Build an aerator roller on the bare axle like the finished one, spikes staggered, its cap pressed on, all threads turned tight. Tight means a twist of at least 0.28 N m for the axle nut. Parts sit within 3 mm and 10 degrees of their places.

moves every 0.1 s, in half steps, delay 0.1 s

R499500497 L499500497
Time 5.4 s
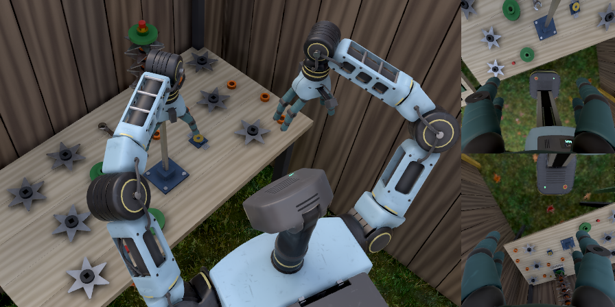C553 R555733460500600500410500457111t519434631i519566631m481566631r481434631e618709430 L473751455500600500590500543112t519566631i519434631m481434631r481566631e457711381

L501500498501498498500
L510502502504492491500
L525504507508480477500
R502498496 L544504515512466459500e478506490
L564498525515446439500e471508482
L580484532511426417500e461510475
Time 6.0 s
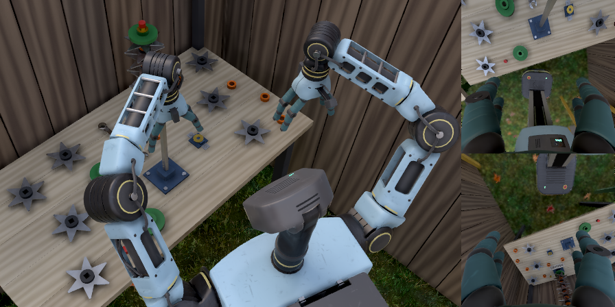C553 R555733460500600500410500457111t519434631i519566631m481566631r481434631e618709430 L476751456510599504585489551112t519566631i519434631m481434631r481566631e455712381

L587460540502406395500e451516469
L584430547488388372500e442520463
L565398556470374350500e436528458
L528370563447366328500e432534451
L475358570423364309500e430540446
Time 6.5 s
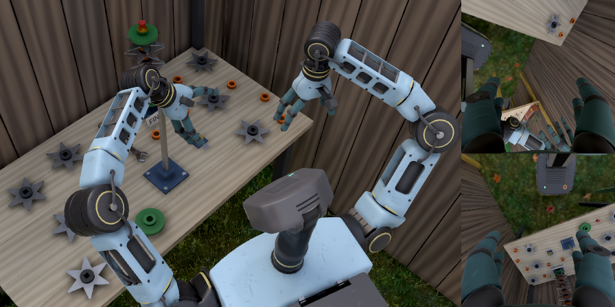C553 R555733460500600500410500457111t519434631i519566631m481566631r481434631e619709430 L494742466564570531511452587112t519566631i519434631m481434631r481566631e445715374

L415368571402370290500e432544442
L357400567389380276500
L316452557384392267500
L294514538383402264500
L296578513385410270500
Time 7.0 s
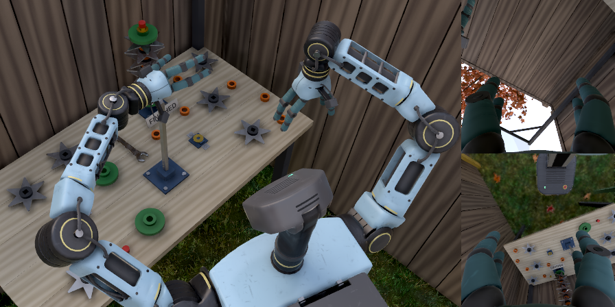C553 R555733460500600500410500457111t519434631i519566631m481566631r481434631e619710430 L478716481562499579442567546112t519566631i519434631m481434631r481566631e432723362

L321628487392418279500e458554443
L360660460402424297500e462554448
L401672442410430321500e471550454
L439664431420438347500
L473644428429448375500
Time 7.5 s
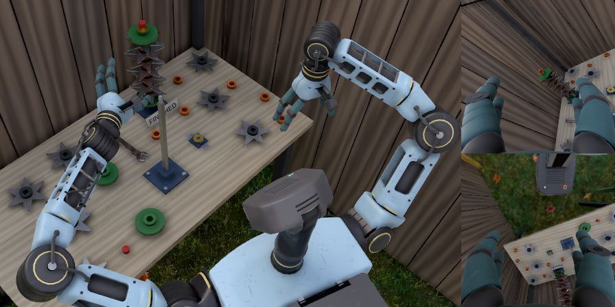C553 R555733460500600500410500457111t519434631i519566631m481566631r481434631e619709430 L441744479507522597580557481112t519566631i519434631m481434631r481566631e423736349

L494612436444458406500
L503578451458470437500
L505544469475482464500
L504520486488492483500
L502506495
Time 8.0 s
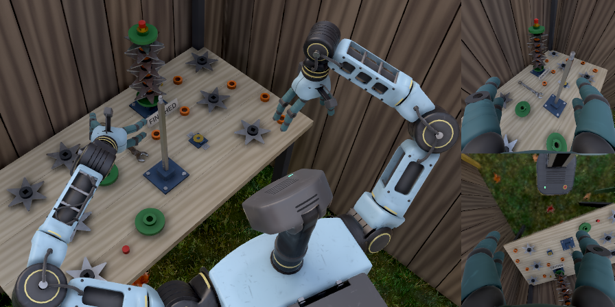C553 R555733460500600500410500457111t519434631i519566631m481566631r481434631e618710430 L438763468504548587600503494112t519566631i519434631m481434631r481566631e421740345

hold
hold
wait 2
L503496497
hold
hold
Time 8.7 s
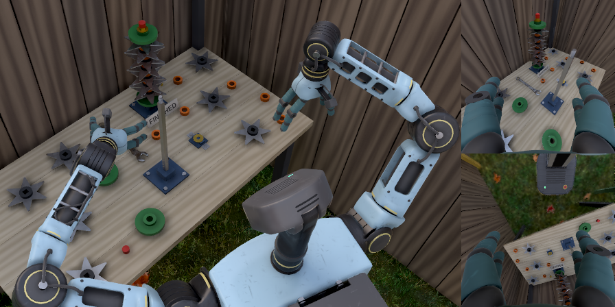C553 R555733460500600500410500457111t519434631i519566631m481566631r481434631e618709430 L439763468504550586600500495112t519566631i519434631m481434631r481566631e421740345

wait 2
R501500498
R497502497498500505500
R490504493493500515500
R483504490488500525500e519508498
R474504484483500538500e527510495
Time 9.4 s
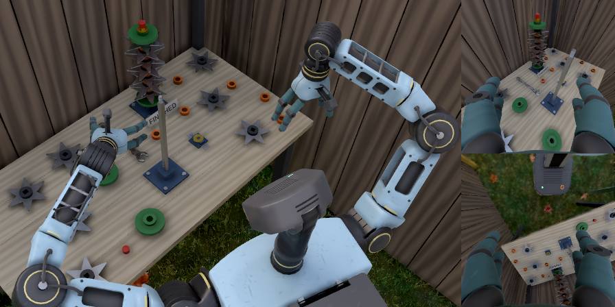C553 R553734459493600497410493457111t519434631i519566631m481566631r481434631e620710431 L439763468504550586600500495112t519566631i519434631m481434631r481566631e421740345

R463498479475502550500e536516494
R454490475469504563500e544524496
R446474473461510575500e550530496
R441454475454516587500e557540495
R442428482446522599500e563548496
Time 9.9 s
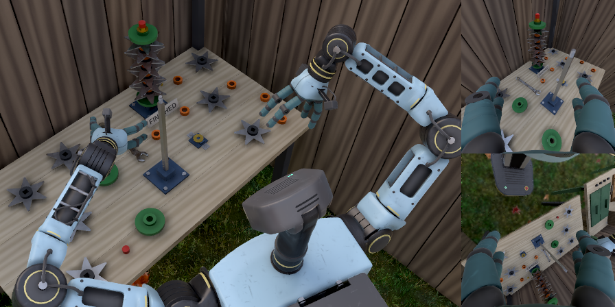C553 R544732455457588479419452465111t519434631i519566631m481566631r481434631e626713429 L439763468504550586600500495112t519566631i519434631m481434631r481566631e421740345

R450400499435530609500e568558496
R467374524423540615500e570568497 L502498496
R492358560411550618500e569578498
R523360603395560615500e565590501
R555384648379566610500e562598504
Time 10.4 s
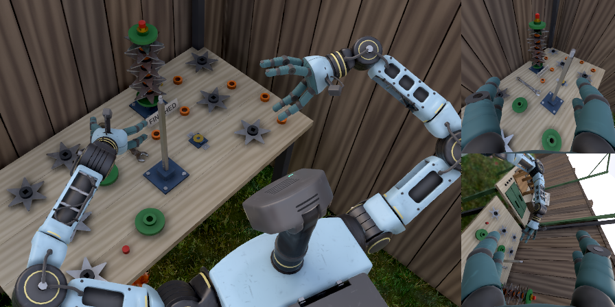C553 R535705460404507474486405527111t519434631i519566631m481566631r481434631e642728428 L439763467504550586600500495112t519566631i519434631m481434631r481566631e421740345

R585430690362568600500e554606507
R602496720346568586500e545612512
R607568729335564568500e534608513
R605632717331558548500e520600514
R604674686334550532500e514586513
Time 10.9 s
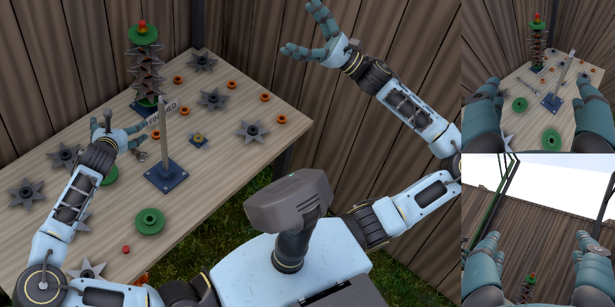C553 R555702506421460546555485582111t519434631i519566631m481566631r481434631e651748430 L439763468504550586600500495112t519566631i519434631m481434631r481566631e421740345

R601688641341538515500e508570512
R595676590355526504500e504558515
R583656540367510498500e500538513
R561636486376492496500e499522513
R537612438385472496500e493520515
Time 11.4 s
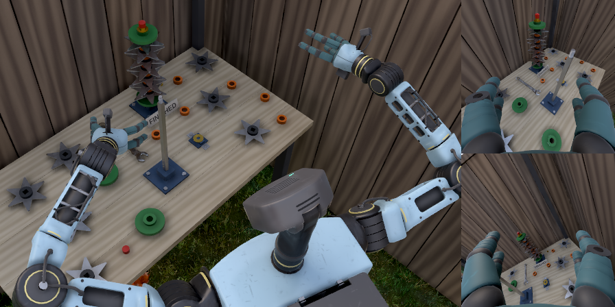C553 R572736526433516572567555550111t519434631i519566631m481566631r481434631e652758431 L439763468504550586600500495112t519566631i519434631m481434631r481566631e421740345

R517584400396454497500e491520520
R503552378410438499500e486520526
R489522379432430500500e479514537 Le501496503
R467504404460428501500e469508549 Le501496503
R432496447493434501500e455498565 Le502498501
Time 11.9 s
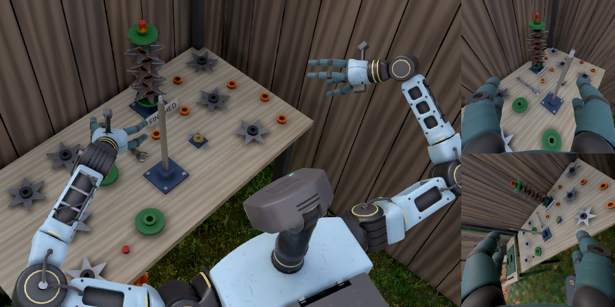C553 R573751504415550517553580528111t519434631i519566631m481566631r481434631e650761435 L439763468504550586600500495112t519566631i519434631m481434631r481566631e421739345

R392496497522448499500e440480574
R362500538548464496500e433466575
R349504561565476492500e430458567
R351504566576484488500e426450561
R364502563581488486500e429446549
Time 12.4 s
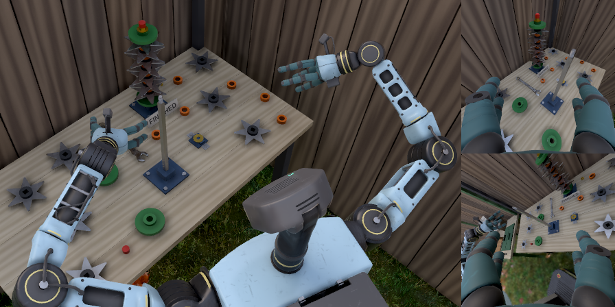C553 R547751510414551507543564563111t519434631i519566631m481566631r481434631e636755450 L439763468504550586600500495112t519566631i519434631m481434631r481566631e421739345

R382496556580492484500e438446535
R401492549576492484500e445446523
R420488540569494483500e454450514
R436486534561494486500e461456509
R453486527551496488500e469464506
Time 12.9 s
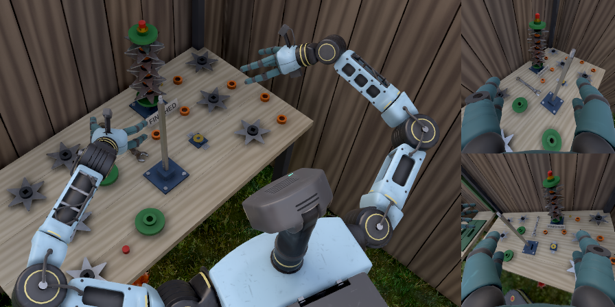C553 R528751520419553526543524587111t519434631i519566631m481566631r481434631e627746455 L439763468504550586600500495112t519566631i519434631m481434631r481566631e421739345

R467488520540496490500e473474505
R479490512527498493500e481480502
R489494506
hold
hold
